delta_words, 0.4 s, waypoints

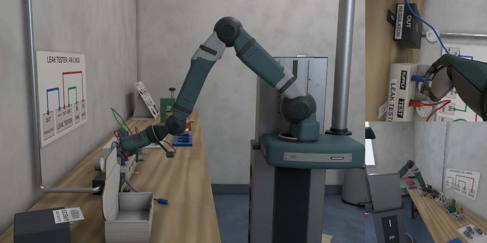R -222 333 1332, -55 63 55, -79 -18 -58, 0, tips 15 36 107, 19 52 107, 7 45 63. Base. Camera 414, 0 15 99, 100 0 0

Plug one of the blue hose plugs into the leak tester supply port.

R right 1 tipaway 0 open 12t503491501i498514500m499499509 B500500500
